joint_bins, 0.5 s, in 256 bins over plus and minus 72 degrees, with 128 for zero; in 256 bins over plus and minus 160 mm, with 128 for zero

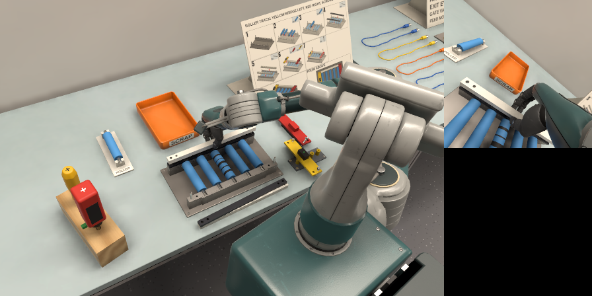R joints 78 58 -87 127 45 -80 80, 497 -158 74, 0 0 -100, 99 -14 0, 11, tips 15 32 124, 24 57 126, 7 58 126, -10 42 56, -22 41 51. Torso joints 681. Base. Camera -61 294 865, 50 -43 -75, -61 -79 6

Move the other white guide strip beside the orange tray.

130 128 130 129 131 126 127 0 128 128 128 128 128 128 128 128 128 128 128 128 128 128 128 128 128 128 128
